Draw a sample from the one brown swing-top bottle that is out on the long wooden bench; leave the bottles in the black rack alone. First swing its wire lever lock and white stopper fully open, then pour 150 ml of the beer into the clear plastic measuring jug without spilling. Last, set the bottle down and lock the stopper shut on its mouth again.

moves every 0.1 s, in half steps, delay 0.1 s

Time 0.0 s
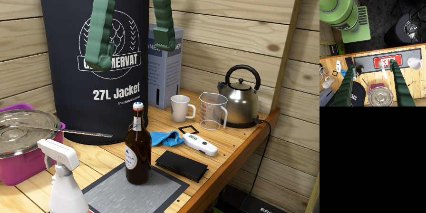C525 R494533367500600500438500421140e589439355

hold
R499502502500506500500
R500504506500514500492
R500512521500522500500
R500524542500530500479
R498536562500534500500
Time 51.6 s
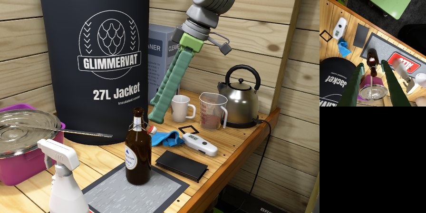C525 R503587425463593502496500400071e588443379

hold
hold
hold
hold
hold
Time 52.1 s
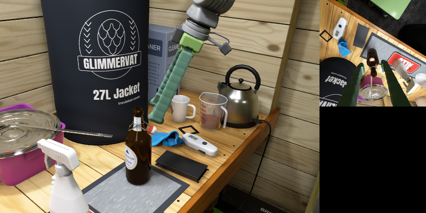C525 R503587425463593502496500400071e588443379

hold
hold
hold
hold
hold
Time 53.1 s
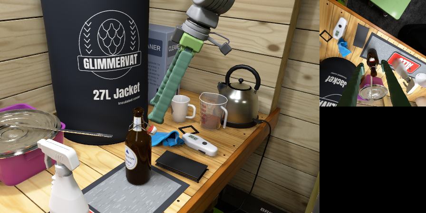C525 R503587425463593502496500400071e588443379

hold
hold
hold
hold
hold
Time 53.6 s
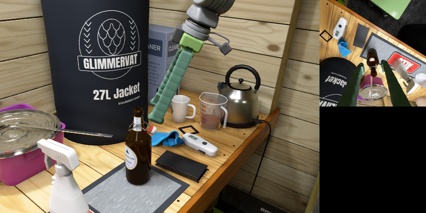C525 R503587425463593502496500400071e588443379

R496512501500500500497
R489528501500500500495
R485542502
R482546503
R483544501
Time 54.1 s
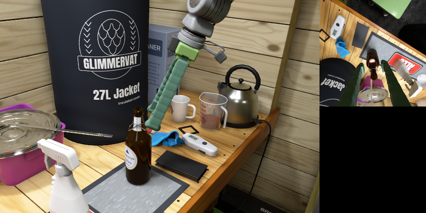C525 R501594425463593501496500400068e584446382

R485536500499500502497
R489526501
R493516502
R496508499502500501500
R498502499
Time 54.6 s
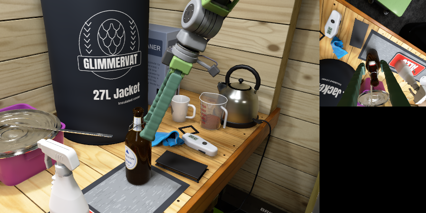C525 R498601425463593501496500400063e578451386

hold
R500498500500500500477
R500500500
hold
hold
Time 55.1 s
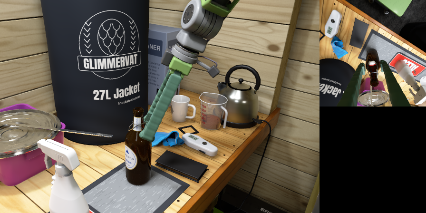C525 R498601425463593502496500400062e577451386

hold
hold
hold
hold
hold
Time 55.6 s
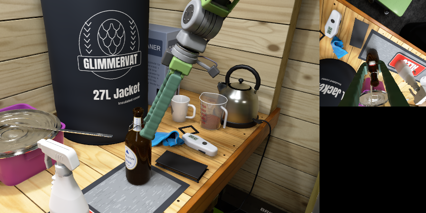C525 R498601425463593502496500400043e577451386

hold
hold
hold
hold
R502496501
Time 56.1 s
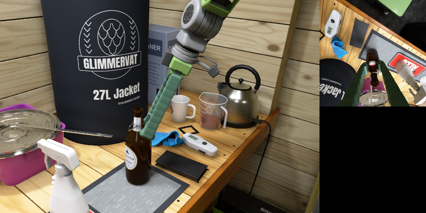C525 R498601425463593502496500400043e577451386

R504492499
R504488499
R504484499
R502482501
R500482500
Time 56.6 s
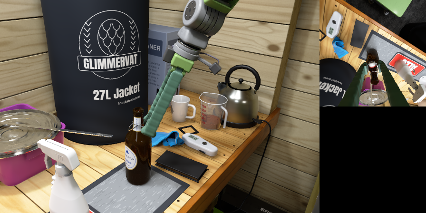C525 R499599425463593502496500400043e579449385

R498482499
R496482501500500500490
R494486500500500500490
R492488500498500499490
R494490498498500493500
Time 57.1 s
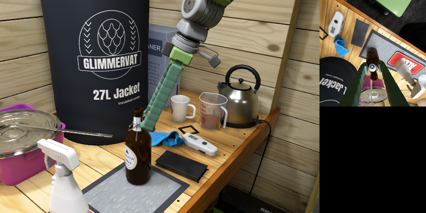C525 R498595425463593502496500400043e581448383

R496494499498500487500
R498496501499500483500
R498496499500500481500
R498494499500500473500
R496494499500500466500
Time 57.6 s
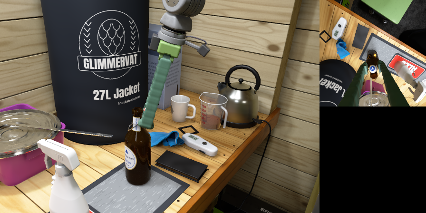C525 R497593425478597500496499400042e577450383

R493494502499500464500
R495496503499500464500
R496496501499500462500
R494496498499500462500
R494498500500500465500
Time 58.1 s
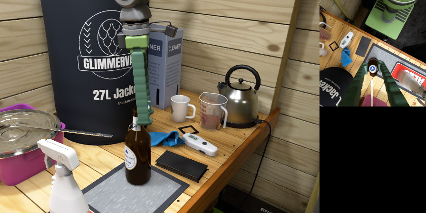C525 R495591425513599499496500400042e561461385

R494500500499500468500
R496500499498500472500
R496502499499500477500
R498502499500500485500
hold
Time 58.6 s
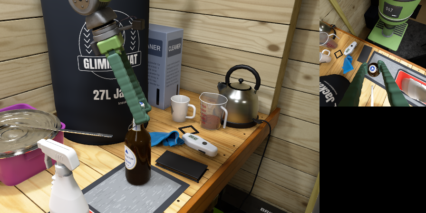C525 R494590425539592498495500400042e544480388

hold
hold
hold
hold
hold
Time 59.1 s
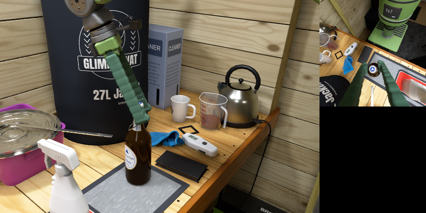C525 R494590425541591498495500400042e543482388

hold
hold
hold
hold
hold
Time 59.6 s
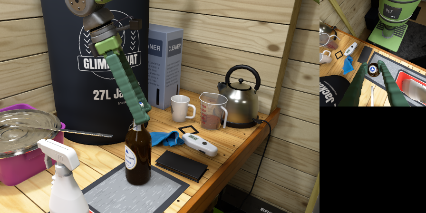C525 R494590425540591498495500400042e543482388

hold
hold
hold
hold
hold
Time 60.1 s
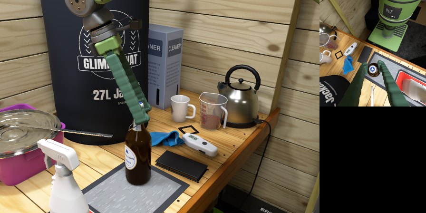C525 R494590425540591498495500400042e543482388

hold
hold
hold
hold
hold
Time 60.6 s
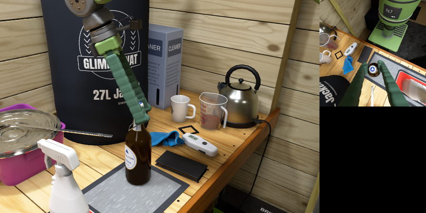C525 R494590425540591498495500400042e543482388

R500498500
hold
R500500500500500500500
hold
R498500499500500500523
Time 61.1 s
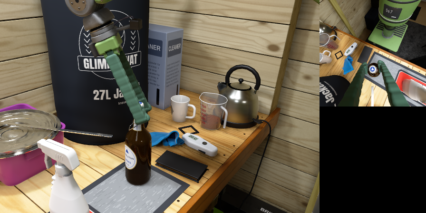C525 R494590425541591498495500400042e543482388

hold
hold
hold
hold
hold
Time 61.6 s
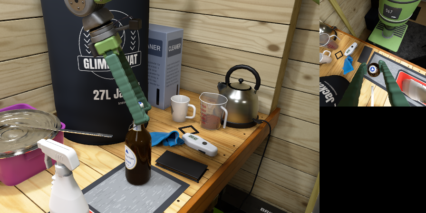C525 R494590425541591498495500400050e543482388

hold
hold
R500500500500500500504
R496492499499500502500
R492480500499498502510
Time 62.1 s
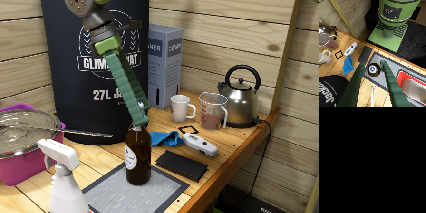C525 R494590425540591498495500400065e543482388

R487462500
R485448500500500500519
R483438501
R481432500500500500522
R479426500
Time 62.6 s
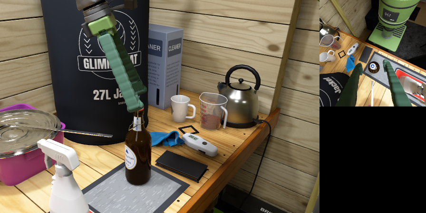C525 R490577425539592498496500400089e543481387

R479424500501500498521
R483436501
R487452502
R493474502
hold
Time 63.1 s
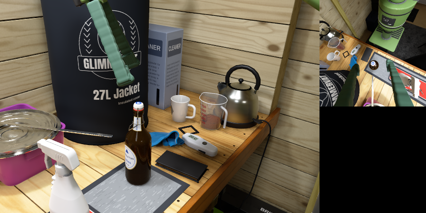C525 R485560426540592499496500400112e541485387

hold
hold
hold
hold
hold
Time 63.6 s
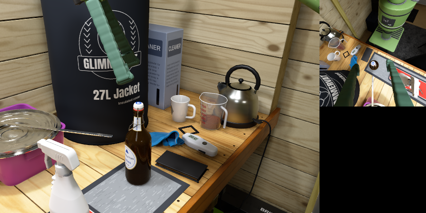C525 R485559426540592499496500400112e540486387

hold
hold
hold
hold
hold
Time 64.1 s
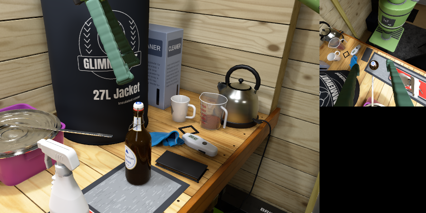C525 R485559426540592499496500400112e540486387

hold
hold
hold
hold
hold
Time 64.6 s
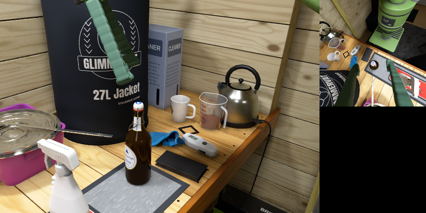C525 R485559426540592499496500400112e540486387

hold
hold
hold
hold
hold
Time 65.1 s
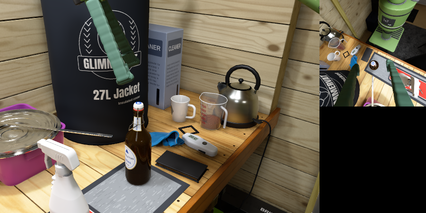C525 R485559426540592499496500400112e540486387

hold
hold
hold
hold
hold
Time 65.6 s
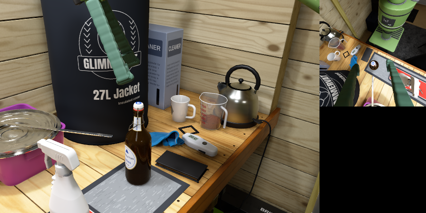C525 R485559426540592499496500400112e540486387

hold
hold
hold
hold
hold
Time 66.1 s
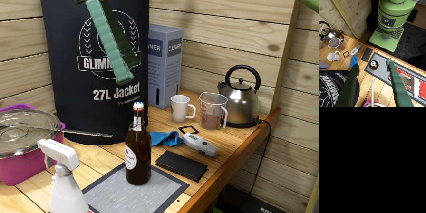C525 R485559426540592499496500400112e540486387

hold
hold
hold
hold
hold
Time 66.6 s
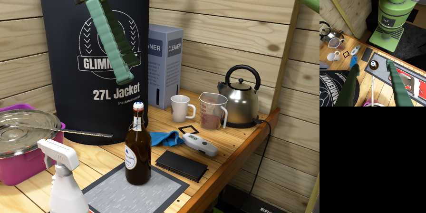C525 R485559426540592499496500400112e540486387

done
